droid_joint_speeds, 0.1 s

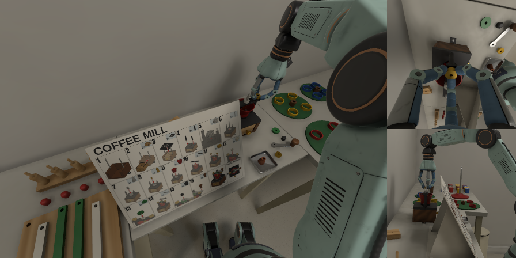R joints 9 21 70 8 82 168, 519 -55 175, -5 11 -99, -100 -3 5, 19, tips 0 -18 146, 14 9 145, -16 8 147. Torso joints 195. Camera 52 209 557, 61 0 -79, -1 -100 0

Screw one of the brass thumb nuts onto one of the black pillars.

[0.00, -0.01, -0.01, 0.00, 0.03, -1.21, 0.86, 0.000, -0.032, 0.005, 0.033, 0.017, 0.007, -0.036, 0.026, 0.011, 0.000]
